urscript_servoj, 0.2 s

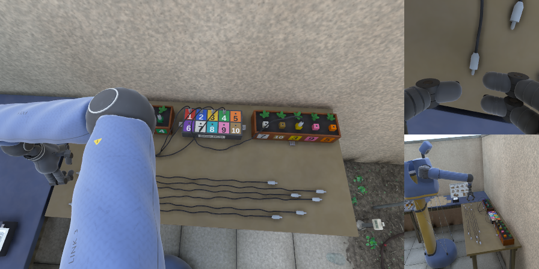R joints 75 -7 -108 75 -71 -10 -14, 643 270 75, 0 0 -100, -99 -13 1, 22, tips 0 -23 159, 15 22 160, -15 22 160. Torso joints 925. Base. Camera 423 -279 927, 40 2 -91, 2 -100 -1
servoj([1.3087, -0.1270, -1.8833, 1.3176, -1.2433, -0.1819, -0.2416])
rq_move(218)
set_thumb([0.000, -0.023, 0.159])
set_index([0.015, 0.022, 0.160])
set_middle([-0.015, 0.022, 0.160])
set_torso([0.925])
set_base([0.000, 0.000, 0.0000])

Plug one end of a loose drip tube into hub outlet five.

servoj([1.2933, -0.1102, -1.8971, 1.3181, -1.2235, -0.1925, -0.2660])
set_middle([-0.015, 0.023, 0.160])
set_base([0.000, 0.000, -0.0001])
